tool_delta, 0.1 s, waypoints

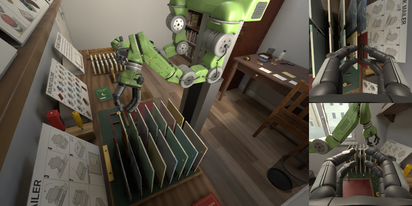R -131 347 751, 40 0 -92, -92 0 -40, 20, tips 18 -18 146, 18 18 147, -18 18 147, -18 -18 147. L -101 395 412, -21 82 -53, -84 -43 -34, 13, tips 18 15 147, 18 -15 146, -18 -15 146, -18 15 147. Base. Camera 695, 3 66 75, 100 -5 0

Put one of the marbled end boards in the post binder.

R500500500500500500499i500500500m500500500r500500500 L599499564528523515499t500500499i500500500m500500500r500500500 B500500500
